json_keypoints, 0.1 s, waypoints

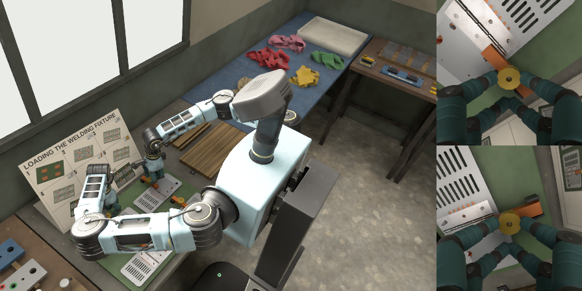R 485 -26 34, 0 0 -100, 93 -37 0, 21, tips 19 -18 130, 19 19 131, -19 5 130, -19 -5 130. L 508 204 32, 1 0 -100, 68 74 0, 20, tips 19 18 130, 19 -19 131, -19 -5 130, -19 5 130. Base. Camera -150 628 1139, 34 -62 -70, -82 -56 10
{"right": {"points": [484.6, -26.5, 153.6, 465.8, -18.4, 33.6, 503.4, -33.5, 33.6], "thumb": [18.9, -17.9, 129.6], "index": [18.6, 18.8, 130.5], "middle": [-18.6, 4.7, 130.4], "ring": [-18.6, -4.9, 130.4]}, "left": {"points": [507.1, 204.5, 152.4, 521.3, 219.4, 32.4, 494.1, 189.6, 32.3], "thumb": [18.6, 17.8, 130.2], "index": [18.6, -18.7, 131.0], "middle": [-18.6, -5.0, 129.9], "ring": [-18.6, 4.7, 129.6]}, "base": [0.0, 0.0, 0.000]}

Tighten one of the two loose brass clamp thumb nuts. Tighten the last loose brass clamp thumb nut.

{"right": {"points": [472.5, -11.3, 153.9, 472.3, 3.3, 34.1, 472.7, -22.9, 33.8], "thumb": [18.2, 3.6, 119.5], "index": [18.6, -15.0, 111.8], "middle": [-18.6, -27.3, 106.7], "ring": [-18.6, 27.1, 106.6]}, "left": {"points": [487.1, 199.7, 153.2, 500.3, 195.2, 33.3, 476.0, 203.5, 33.1], "thumb": [18.6, -5.3, 119.6], "index": [18.6, 16.5, 111.1], "middle": [-18.6, 25.2, 108.4], "ring": [-18.6, -24.7, 108.1]}, "base": [0.0, -0.1, 0.000]}
